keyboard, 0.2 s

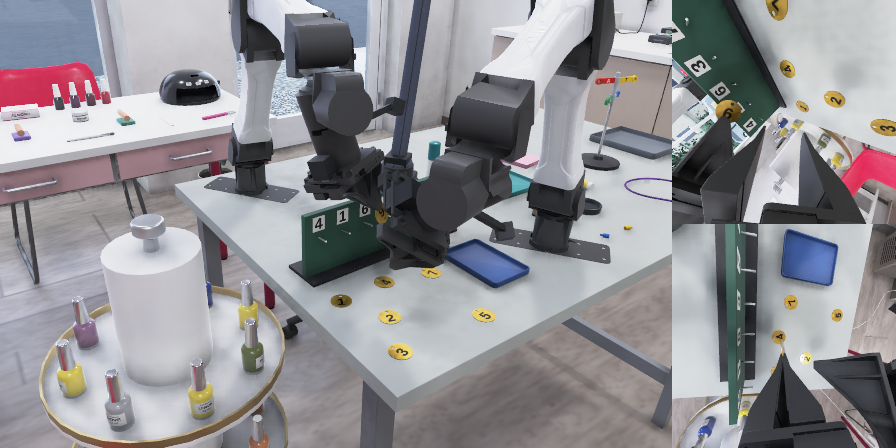R 64 343 738, 33 94 -3, 76 -28 -59, 0. L 89 376 658, -64 65 42, -5 51 -86, 46. Camera 474, 1 46 89, 100 -1 0

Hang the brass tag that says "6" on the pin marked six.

R> a16 f14 s2 i8 e6 j4 L> a27 f25 s12 i7 e2 x1
